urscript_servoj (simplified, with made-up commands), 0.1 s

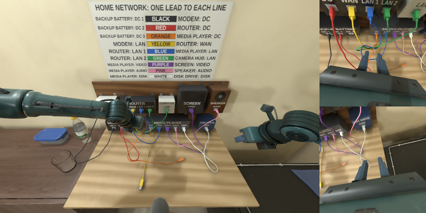R joints 109 86 -115 131 65 -64 50, 422 -343 217, 50 0 -86, 0 -100 0, 30. L joints 104 37 -115 113 60 -56 73, 519 110 198, 53 -14 -83, -26 -97 0, 23. Torso joints 494. Base. Head 0 34. Camera 118 0 590, 83 0 -56, 0 -100 0
right: servoj([1.9095, 1.5041, -2.0045, 2.2785, 1.1260, -1.1179, 0.8767])
right: rq_move(186)
left: servoj([1.8099, 0.6505, -2.0142, 1.9637, 1.0445, -0.9741, 1.2793])
left: rq_move(202)
set_torso([0.494])
set_base([0.000, 0.000, 0.0000])
set_head([0.0013, 0.5980])

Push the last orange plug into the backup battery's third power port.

right: servoj([1.9075, 1.5041, -2.0064, 2.2774, 1.1233, -1.1147, 0.8771])
left: servoj([1.7787, 0.6172, -2.0336, 2.0067, 1.0169, -0.9016, 1.2099])
set_torso([0.495])
set_base([0.000, 0.000, 0.0001])
